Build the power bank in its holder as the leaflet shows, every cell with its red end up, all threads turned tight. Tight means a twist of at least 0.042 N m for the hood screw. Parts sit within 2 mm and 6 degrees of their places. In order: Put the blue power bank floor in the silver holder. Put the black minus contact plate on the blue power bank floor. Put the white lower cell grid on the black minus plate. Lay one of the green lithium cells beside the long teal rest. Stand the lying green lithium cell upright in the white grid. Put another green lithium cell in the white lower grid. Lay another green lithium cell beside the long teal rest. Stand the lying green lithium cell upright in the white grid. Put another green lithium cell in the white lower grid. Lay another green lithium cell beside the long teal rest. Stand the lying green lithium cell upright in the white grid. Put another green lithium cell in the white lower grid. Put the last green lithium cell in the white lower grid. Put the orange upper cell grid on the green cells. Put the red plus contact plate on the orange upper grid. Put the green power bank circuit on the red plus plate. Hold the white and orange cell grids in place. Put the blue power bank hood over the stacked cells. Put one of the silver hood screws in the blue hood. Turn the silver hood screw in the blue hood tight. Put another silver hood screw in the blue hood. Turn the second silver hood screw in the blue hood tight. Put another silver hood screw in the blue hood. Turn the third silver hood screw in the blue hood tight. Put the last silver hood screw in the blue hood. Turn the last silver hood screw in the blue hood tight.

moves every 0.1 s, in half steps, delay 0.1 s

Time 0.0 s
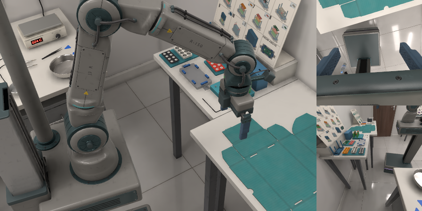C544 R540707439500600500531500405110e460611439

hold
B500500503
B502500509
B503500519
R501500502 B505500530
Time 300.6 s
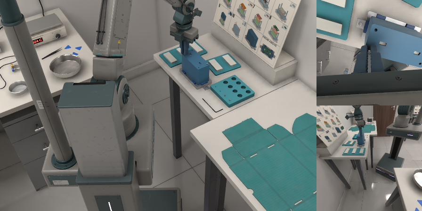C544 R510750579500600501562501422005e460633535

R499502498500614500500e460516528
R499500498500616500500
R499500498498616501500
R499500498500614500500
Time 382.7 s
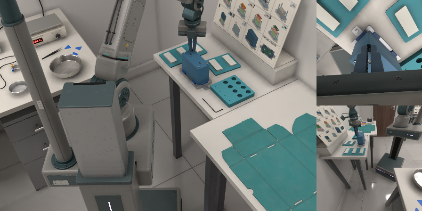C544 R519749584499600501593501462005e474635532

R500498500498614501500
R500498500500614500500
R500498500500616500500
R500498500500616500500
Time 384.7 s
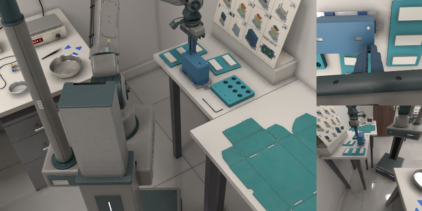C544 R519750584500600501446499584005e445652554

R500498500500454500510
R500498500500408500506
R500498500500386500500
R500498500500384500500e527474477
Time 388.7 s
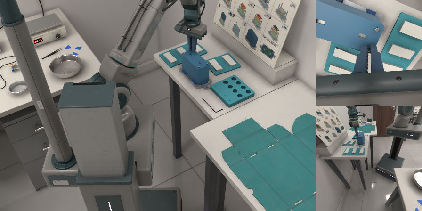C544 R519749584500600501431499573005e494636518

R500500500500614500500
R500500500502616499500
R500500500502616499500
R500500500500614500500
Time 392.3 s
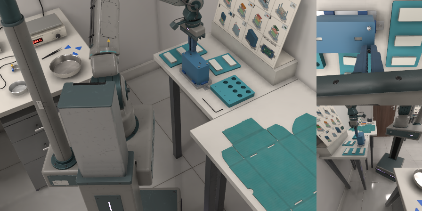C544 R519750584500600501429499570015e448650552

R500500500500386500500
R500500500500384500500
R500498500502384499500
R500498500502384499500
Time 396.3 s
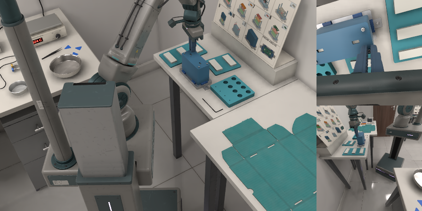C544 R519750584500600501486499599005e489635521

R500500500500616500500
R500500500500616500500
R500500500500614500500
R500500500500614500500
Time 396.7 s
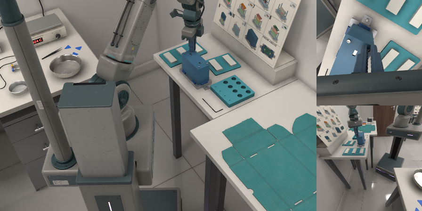C544 R519750584500600501565499576005e483634526

R500500500500614500500
R500500500500616500500
R500500500500616500500
R500500500500614500500e464504526
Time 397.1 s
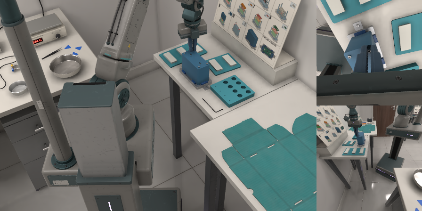C544 R519750584500600501600500503005e476635530

R500500500502614499500
R500500500502614499500
R500500500501614502500
R500498500501616502500
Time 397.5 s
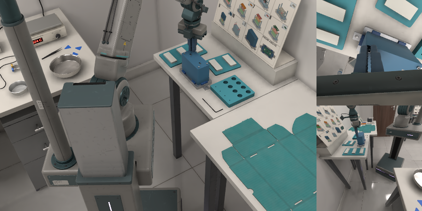C544 R519750584500600501570500428005e470636535

R500500500500616500500
R500498500500614500500
R500498500500614500500
R500498500500614500500
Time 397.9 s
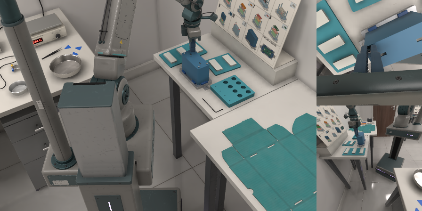C544 R519750584500600501493501400005e463638540

R500498500500614500500
R500500500500616500500
R500498500500616500500
R500498500500614500500
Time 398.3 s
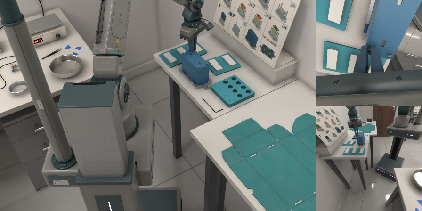C544 R519750584499600500421500439005e457642545

R500498500500614500500
R500500500500616500500
R500500500500616500500e466530527
R500500500500614500500
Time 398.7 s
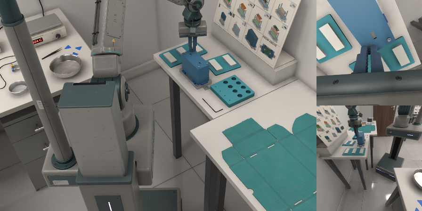C544 R519750584499600501402499517005e450648550

R500498500500614500500
R500498500500608500500
R500498500502570499500
hold
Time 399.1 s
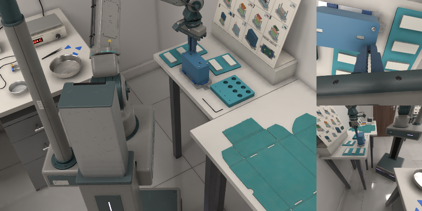C544 R519750584499600501442499582005e445653554

R500500500500504500500
hold
hold
R500498500500452500510
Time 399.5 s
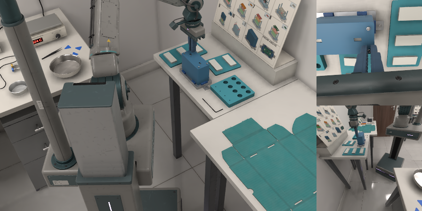C544 R519750584500600501446499584005e445653554

R500498500500406500506
R502498499500386500500
R502500499500386500500e524474480
R500500500500384500500
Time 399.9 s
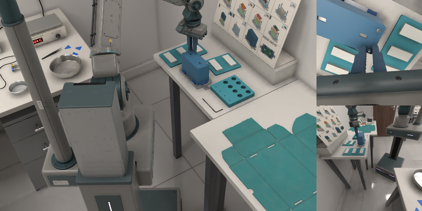C544 R519750584499600501407499536011e450648550

R500500500500384500500
R500500500500386500500
R500500500500386500500
R500500500500384500500
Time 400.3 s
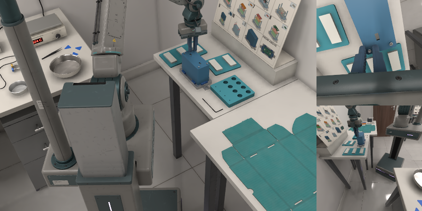C544 R519750584500600500411500455011e457642545

R499498498500384500500
R500498500500386500500
R500500500500386500500
R500500500500386500500
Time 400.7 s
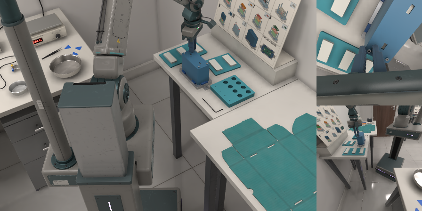C544 R519750584500600500474500403011e463638540

R500500500500386500500
R500500500500386500500
R500500500500384500500
R500498500500384500500
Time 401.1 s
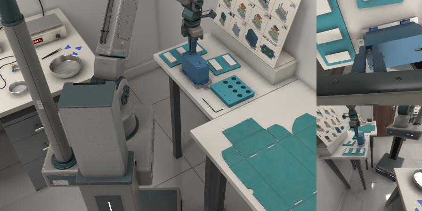C544 R519750584500600501554501416011e470636535

R499498498499386498500
R499500498499386498500e522496481
R500500500500386500500
R500500500500386500500
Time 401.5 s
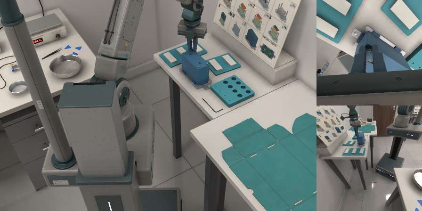C544 R519750584500600501599500484011e476635530

R500500500500384500500
R500500500499384498500
R500500500499386498500
R500500500498386501500
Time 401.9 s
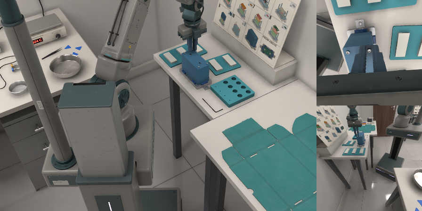C544 R519750584501600501578499563011e482634526

R500500500498386501500
R500500500500386500500
R498500501500386500500
R500500500500384500500
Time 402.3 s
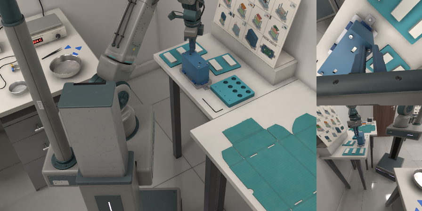C544 R519750584500600501506499600011e489635521

R500500500500384500500
R499500498500386500500
R499500498500394500500
R500500500500432500500
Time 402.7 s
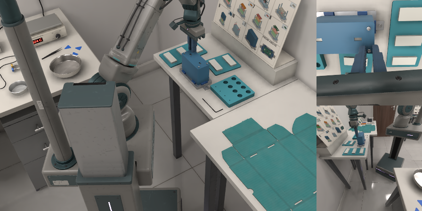C544 R519750584500600501430499572011e496637517

R500500500500474500500
hold
hold
R500500500500546500489
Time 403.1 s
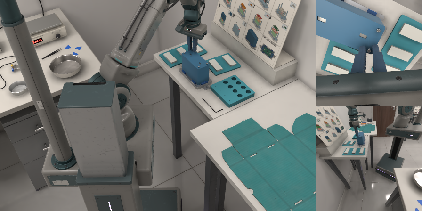C544 R519750584500600501417499556011e497637516

R500500500500594500500
R500500500500614500500
R501500502500614500500
R500500500500616500500
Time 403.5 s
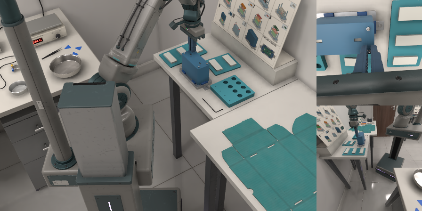C544 R519750584500600501466499594005e491636520

R500500500500616500500e461492525
R500500500500614500500
R500500500500614500500
R502498499500614500500
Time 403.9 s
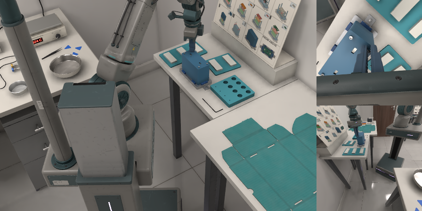C544 R519750584500600501547499588005e484635525

R502498499500614500500
R502500499500616500500
R500500500500616500500
R499498498500614500500
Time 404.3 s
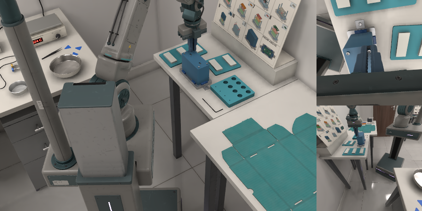C544 R519750584500600501597500524005e478635529

R499498498500614500500
R499500498498614501500
R499500498498616501500
R499500498500616500500
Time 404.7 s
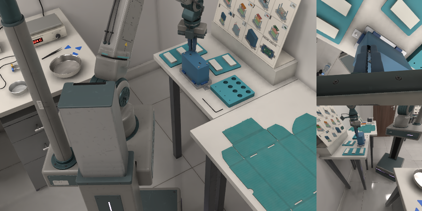C544 R519750584500600501583500444005e471636534

R499500498500614500500
R500500500501614502500
R500500500501614502500
R500498500500614500500
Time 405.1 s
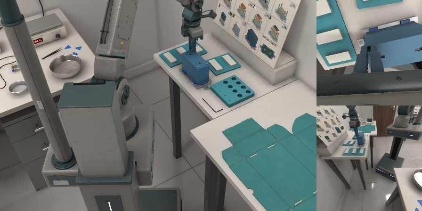C544 R519750584499600501514501401005e465638539

R500498500500616500500
R500500500500616500500
R500498500500614500500
R500498500500614500500e464522528
